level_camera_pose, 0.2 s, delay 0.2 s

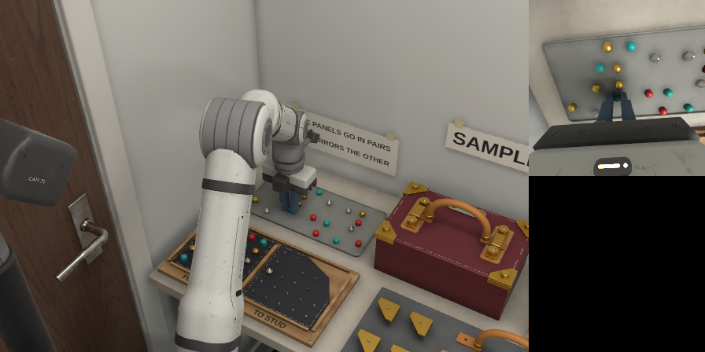R 9 1032 1089, 0 100 0, 84 0 -54, 13. Camera 1849, -3 65 76, 100 5 0
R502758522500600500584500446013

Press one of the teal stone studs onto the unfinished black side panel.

R502750517500600500584500446000
